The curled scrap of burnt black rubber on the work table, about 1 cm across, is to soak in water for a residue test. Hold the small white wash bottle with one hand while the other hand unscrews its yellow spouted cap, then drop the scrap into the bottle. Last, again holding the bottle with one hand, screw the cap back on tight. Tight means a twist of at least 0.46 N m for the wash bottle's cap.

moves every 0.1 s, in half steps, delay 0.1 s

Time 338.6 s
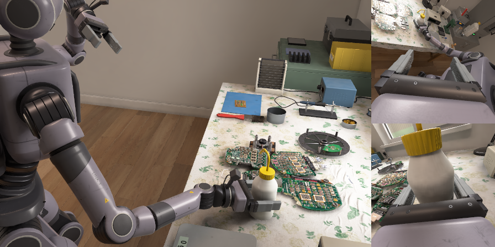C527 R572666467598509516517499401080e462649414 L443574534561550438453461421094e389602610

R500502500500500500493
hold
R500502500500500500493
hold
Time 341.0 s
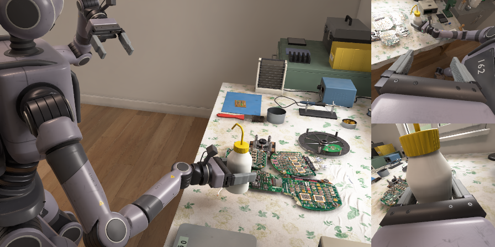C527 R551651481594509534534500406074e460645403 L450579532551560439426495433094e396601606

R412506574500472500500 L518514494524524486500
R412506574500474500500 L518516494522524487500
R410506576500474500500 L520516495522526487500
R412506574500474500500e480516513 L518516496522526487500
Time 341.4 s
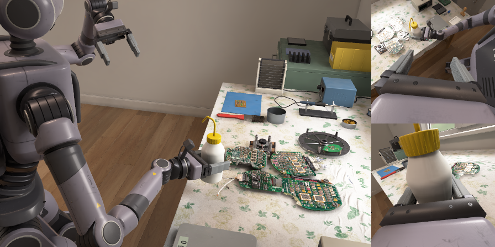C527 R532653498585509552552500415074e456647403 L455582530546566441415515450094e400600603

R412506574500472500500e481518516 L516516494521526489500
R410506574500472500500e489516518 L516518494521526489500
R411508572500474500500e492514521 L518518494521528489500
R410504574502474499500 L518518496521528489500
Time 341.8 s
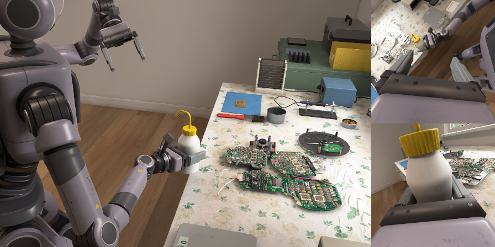C527 R509655516571509570570500429074e452652408 L459587529540573444408531475094e405598600

R410504574500472500500 L516518496521528489500
R411506570500472500500 L514518495521528489500
R417506563500476500500 L514518493520528489500
R430506554500480500500 L516520496520530489500
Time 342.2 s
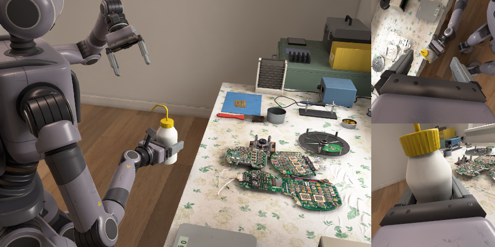C527 R490656532556509582583500444074e451655415 L463591528534578448409541501094e409597597

R448504542500484500500 L513520497519530491500
R464502528500488500500 L514518495519530491500
R482500512 L514518495519530491500
L513520497519530492500
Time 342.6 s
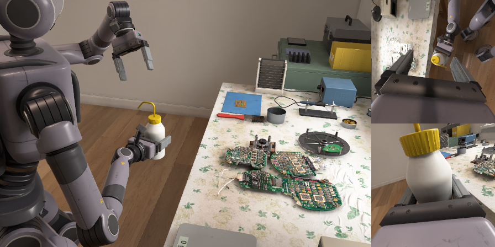C527 R482657538548509587587500451074e451656419 L465595527529583452414545525094e411596595

L513520497519530492500
L511520497519530492500
L511520499519530492500
L511518499518532494500
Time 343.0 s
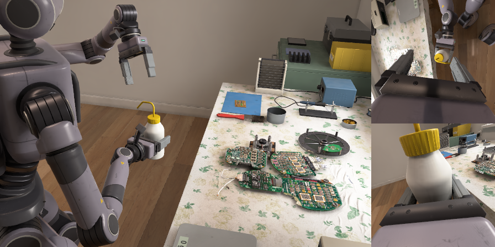C527 R482657538548509587587500452074e451656419 L468599526524588458426544550094e414594592

L511518499518532494500e508480492
L511520499516532494500e505476495
L510520501516532496500e509488488
L508518502516532496500e512494485
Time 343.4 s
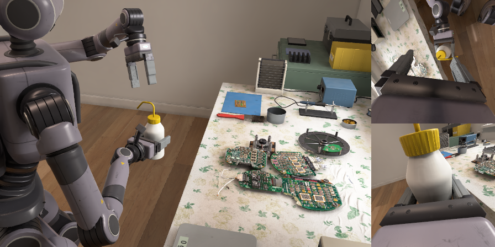C527 R482657538548509587587500451074e451656419 L471604526517592466445538575094e417590589

L508520502516534496500e509494488
L510518503516534496500e507484489
L510516503515532498500e504472493
L508516502515532498500
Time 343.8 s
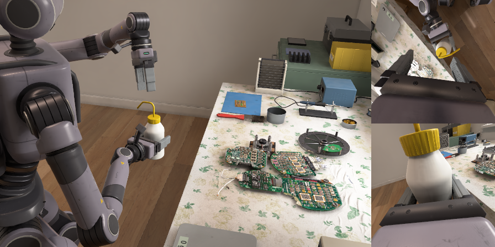C527 R482657538548509587587500451074e451656419 L473608527512596473467529590094e418587586

L507514504515534498500
L509514504515534498500
L509512504515534500500e508476486
L507512506514534502500e505472487
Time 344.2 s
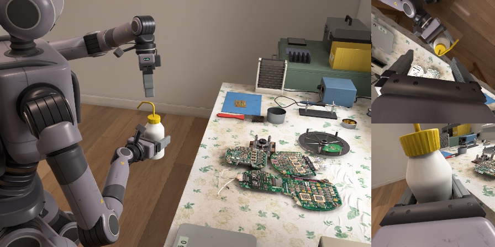C527 R482657538548509587587500451074e451656419 L475612528507598482493519598094e420583583

L507512506514534502500
L507512506512534501500
L507508506512534501500e506478485
L506508508514534502500e504472485
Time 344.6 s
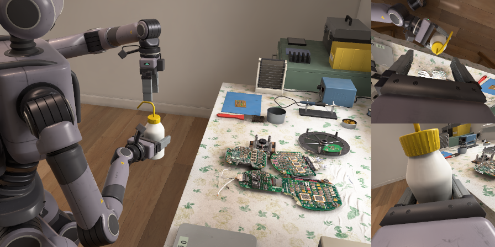C527 R482657538548509587587500451074e451656419 L476614529503599489515510598094e422581580

L506508508512530501500e506484485
L507508506510526501500
L505504505508518502500
L501502502506512502500
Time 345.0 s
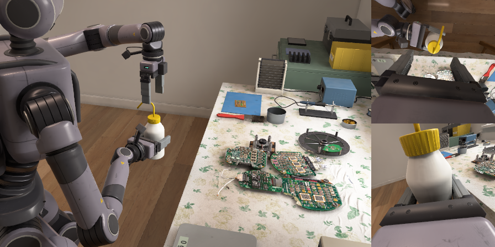C527 R482657538548509587587500451074e451656419 L478616531500600499537501593094e423577576

hold
L500502500500502500500
hold
L500500500
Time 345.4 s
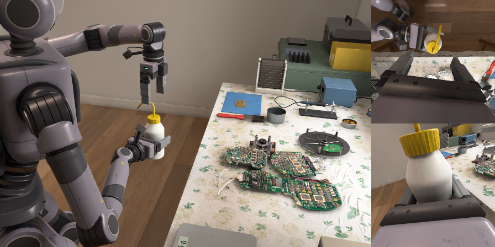C527 R482657538548509587587500451074e451656419 L478616531500600500540500592094e423577576

hold
hold
L500516500
L501534498
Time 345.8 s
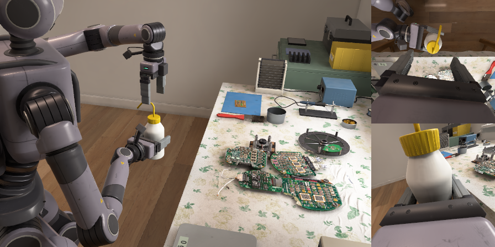C527 R482657538548509587587500451074e451656419 L478616531500600500540500592094e423577576

L501550498
L501558498
L501554498
L501544498
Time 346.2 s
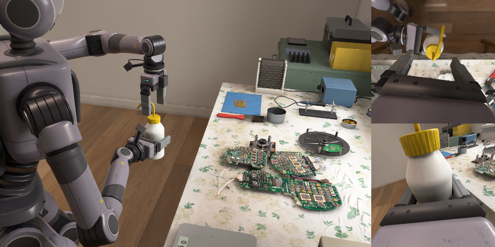C527 R482657538548509587587500451074e451656419 L478627531500600500540500592094e424582577

L501538498
L500534500
L500530500
L498524499
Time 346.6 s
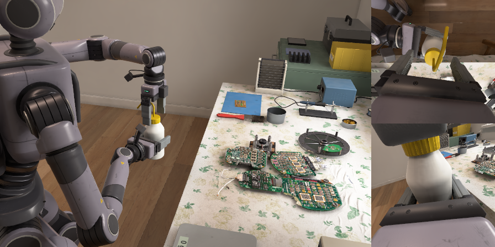C527 R482657538548509587587500451074e451656419 L478636530500600500540500592094e424588578

L498514499
hold
hold
L500500500500500500460
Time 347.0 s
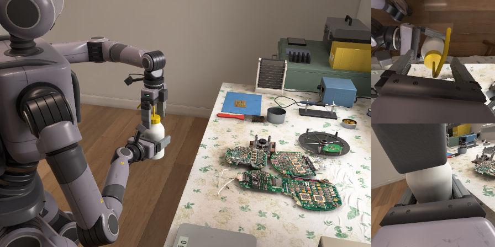C527 R482657538548509587587500451074e451656419 L478638530500600500540500592094e423589578

L500500500500500500460
L500500500500500500460
hold
L500500500500500500460
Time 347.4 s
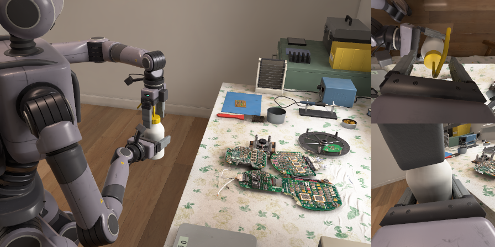C527 R482657538548509587587500451074e451656419 L478638530500600500540500592055e423589578

L500500500500500500460
L500500500500500500460
L501500498500500500460
L501500498500500500460
L500500500500500500460
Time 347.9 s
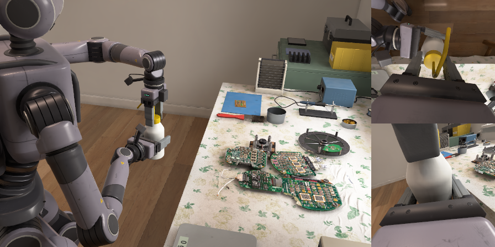C527 R482657538548509587587500451074e451656419 L478638530500600500540500592043e424589578

L500500500500500500490
L500500500500500500490
L500500500500494500490
L500500500500480500500
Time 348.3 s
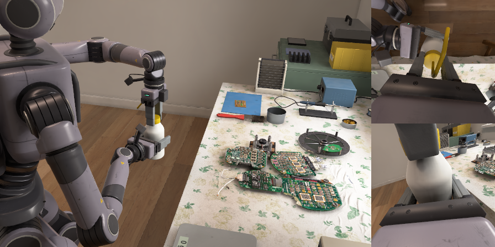C527 R482657538548509587587500452074e451656419 L478638530500600500540500592043e424589578

L500498500500460500500
L500498500500438500500
R502500499500508500500 L500498500500418500500
L500500500500404500500
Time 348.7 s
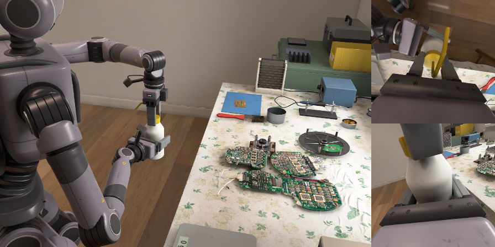C527 R482657538546509588589500454074e452656418 L478638530500600500508500600043e423589578

L500500500502398501500
L500498500501398502500
R500498500499500498500 L498498499499398502500
L498498499500400500500
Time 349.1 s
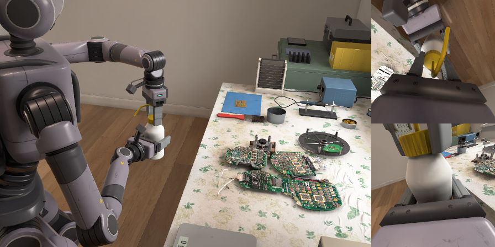C527 R482657538549509587587501451074e450656419 L478638530500600500445500583043e424589578

L499498498499400502500
R499500502 L499498498499400502500
L499498498499398502500
L499498498499398504500
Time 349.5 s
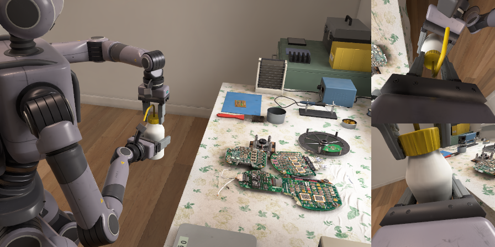C527 R482657538549510587587501451074e451656419 L478638531501600501402501522043e423588578

L499498498497400503500
L499498498498400501500
L499498498498398501500
L501498496498398501500
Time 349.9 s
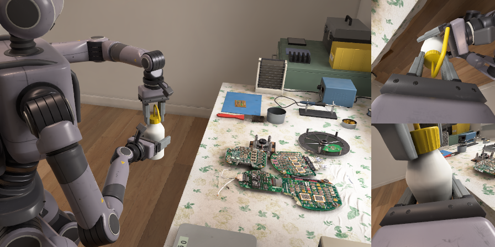C527 R482657538549510587587501451074e451656419 L478638531501600501414501448043e423588578

L501498496498398501500
L501496496498398501500
L501496498496400501500
L501496498496400499500
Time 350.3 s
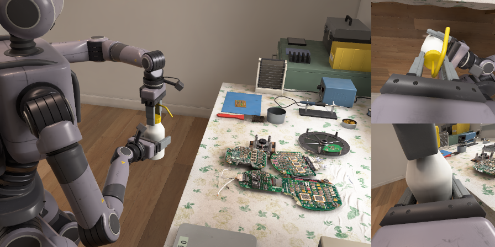C527 R482657538549511587587501451074e452656419 L478638531500600502475502403043e424588577

L501498496498398499500
L501498496498398499500
L501496498498398499500e499508502
L501496498498400499500
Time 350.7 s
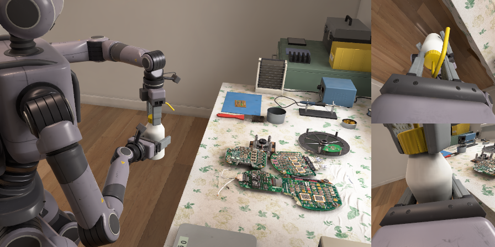C527 R482657538549510587587500451074e451656419 L478638530499600502549502413043e424588577

L502498499498400499500
L502498499499400498500
L502498499499408498500
L500498500498422499500
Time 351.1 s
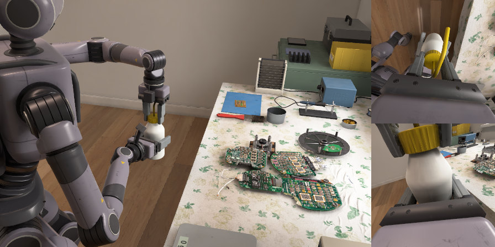C527 R482657538549510587587500451074e451656419 L478638530499600501596501471043e424589577

L500496500500446500500
L500492500502476501500
L500490500
L500494500500500500500
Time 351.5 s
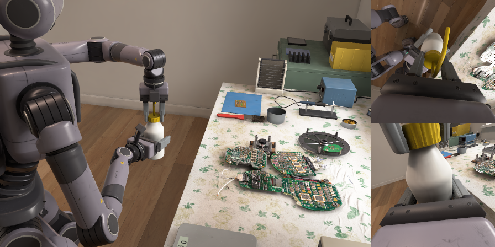C527 R482657538549509587587500451074e451656419 L478636530499600500599501512043e424588577

hold
hold
R500498500500498500500 L500484500
L500464500
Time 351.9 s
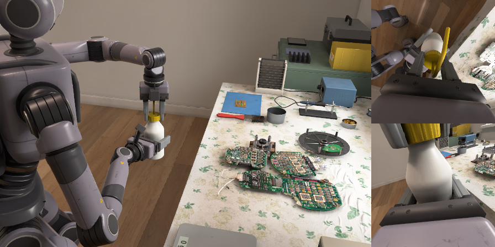C527 R482657538549509587587500451074e451656419 L478636530499600500599501512043e424588577

L500448500
R503500497500502500500 L500442500
R516498488500508500500 L500450500
R531496477500514500500 L500464500
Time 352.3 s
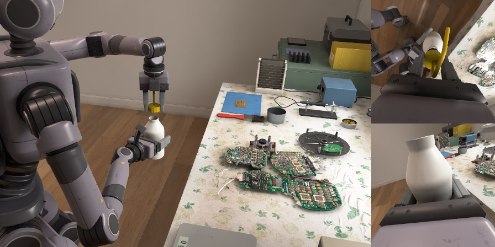C527 R483657538549509587587500451074e450656418 L478624530499600500599501512043e424581576

R549496463500522500500 L502482501
R565494451500530500500
R573494443500534500500
R578494438500536500500
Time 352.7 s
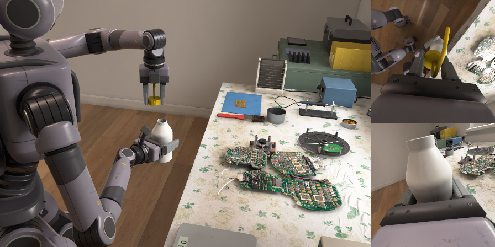C527 R492656530562509578578500438074e449656416 L478621530499600500599501512043e424580576

R579492436500538500500e484506498
R579492436500538500500
R579494436500538500500
R577494433500538500500
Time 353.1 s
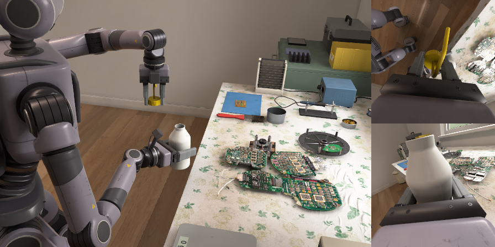C527 R510655516581509558558500419074e446657415 L478621530499600500599501512043e424580576

R577492433500538500500
R577492435500538500500
R575494435500538500500
R573494434500538500500
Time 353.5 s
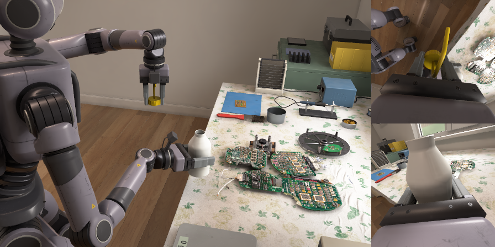C527 R527653502594509532532500405074e447658418 L478621530499600500599501512043e424580576

R573492436500536500500
R573492434500536500500
R574492432500538500500
R571492436500538500500
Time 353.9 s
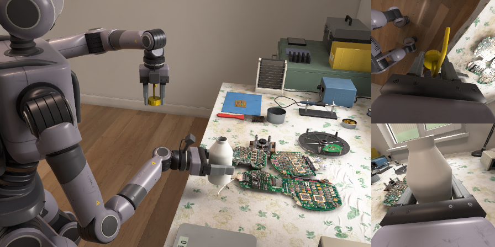C527 R544652487600509504504500400074e451658424 L478621530499600500599501512043e424580576

R571492436499538502500
R569494435499536502500
R565498441500534500500
R560508445500530500500
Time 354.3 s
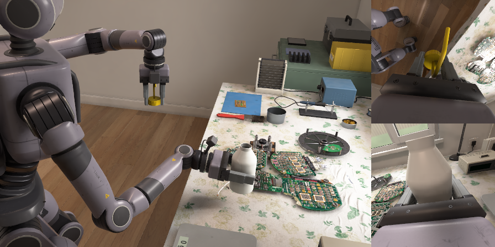C527 R559651472597509476476500403074e458655432 L478621530499600500599501512043e424580576

R546528460500520500500
R531546477500510500500
R517550490
R512544495
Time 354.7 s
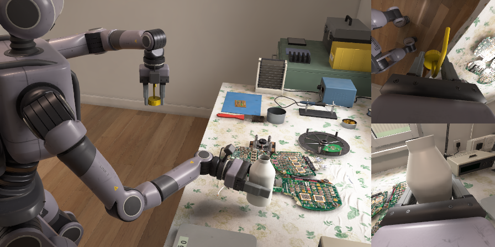C527 R570656463591509460460500409074e465652438 L478621530499600500599501512043e424580576

R507534498
R502522501
R500516500
R500514500
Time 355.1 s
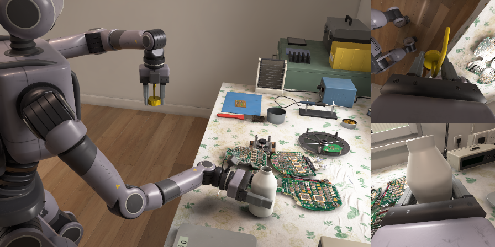C527 R572665462591509460460500408074e465651440 L478621530499600500599501512043e424580576

hold
hold
hold
R500502500500500500520
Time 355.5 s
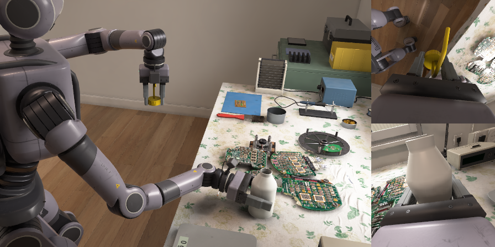C527 R572666462591509460460500408074e466651440 L478621530499600500599501512043e424580576

hold
hold
hold
hold
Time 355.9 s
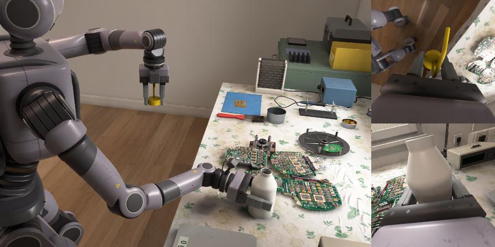C527 R572666462591509460460500408083e465651440 L478621530499600500599501512043e424580576

hold
R491498504
R475494510
R456490519
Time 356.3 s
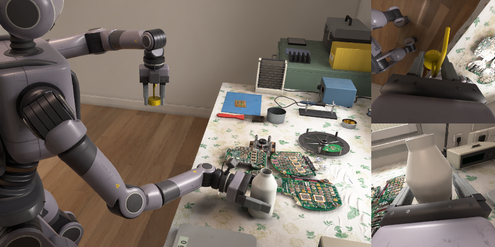C527 R571666462591509460460500408094e465652440 L478621530499600500599501512043e424580576

R437488527
R425488534501502502497
R420488539507502506500
R437492537514504510493
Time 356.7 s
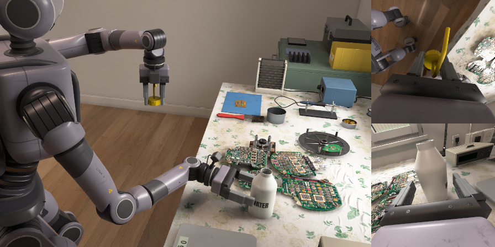C527 R558664468591510460460500408094e457656439 L478621530499600500599501512043e424580576

R466502528518506517500
R488508524523508523500 L500500500
R494508523525508523493
R494508523525508523500
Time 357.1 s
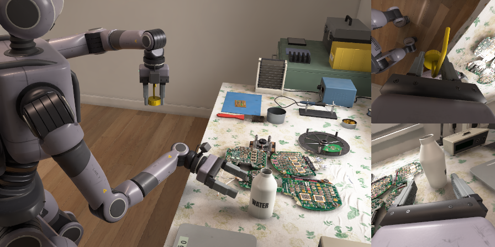C527 R549664475587527459456507411087e453658445 L478621530499600500599501512043e424580576

R492510523527506524493
R491510525527506522500
R491508525525506521493
R491508525525508523500
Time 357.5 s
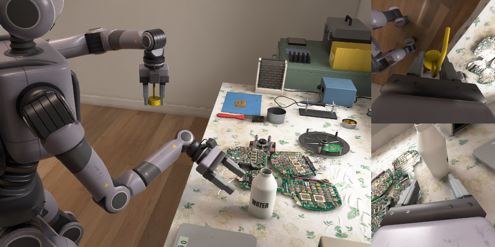C527 R547666481577552463448518416066e453656455 L478621530499600500599501512043e424580576

R491506525525508523493
R491508525525506523500
R491508527525506523493
R491506527525506523500
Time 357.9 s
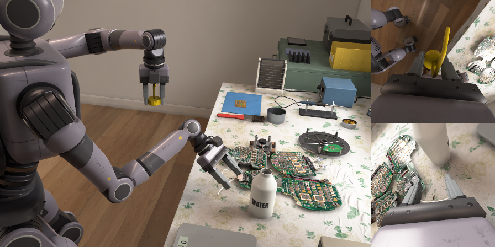C527 R545667486566569470441523422059e455653461 L478621530499600500599501512043e424580576

R489506526527506524497
R489506526527506524500
R491504527525506523500
R491504527524506521500
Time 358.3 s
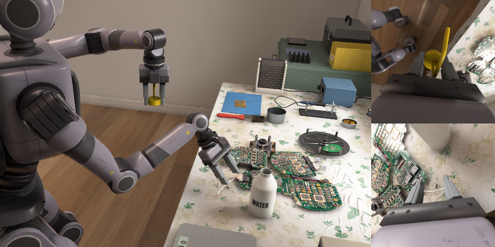C527 R543669493550585485432527431049e458648468 L478621530499600500599501512043e424580576

R490504522520506520500
R493504519515504514500
R496502514512504509500
R497500505507502506500
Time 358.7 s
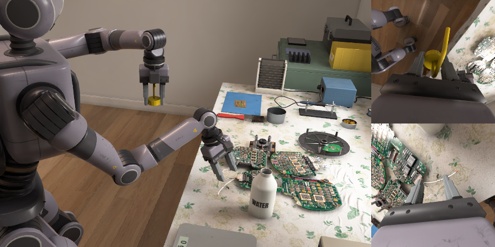C527 R541670497538592496427527438049e460645471 L478621530499600500599501512043e424580576

R498500501503500503500
hold
hold
R503504497500500506466
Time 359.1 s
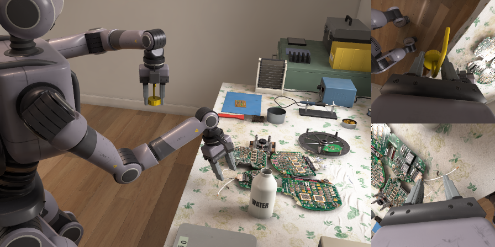C527 R541670498536593498426527439049e460645471 L478621530499600500599501512043e424580576

R503508495500498515500
R506510493501498521500e527476507
R506512491499496527500e535468507
R507514489501496529500
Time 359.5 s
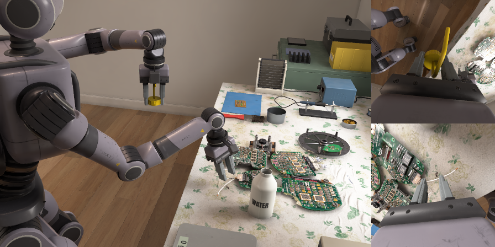C527 R542671497526596499424520438016e464642472 L478621530499600500599501512043e424580576

R505514487501496529500
R504514491502496525500
R504514493501498521500
R501520496501500511500
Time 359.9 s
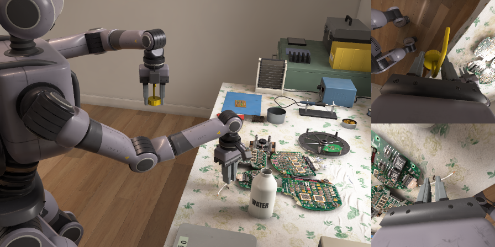C527 R543675494505600500423504436015e473634472 L478621530499600500599501512043e424580576

R501524498501500504500
R500522500
R500516500
R500514500
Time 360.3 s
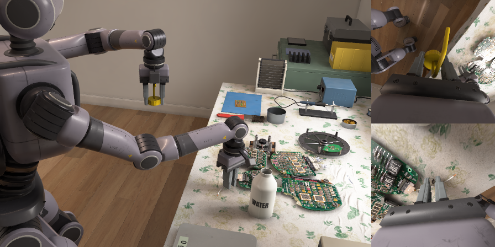C527 R543679494499600500423500436015e475633470 L478621530499600500599501512043e424580576

R500514500
R500514500
R500512500
hold
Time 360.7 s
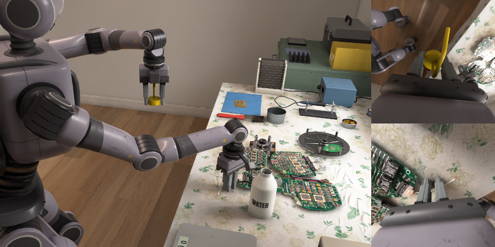C527 R543682494500600500423500436015e475633470 L478621530499600500599501512043e424580576

hold
R500506500
R500502500500500500497
hold
hold
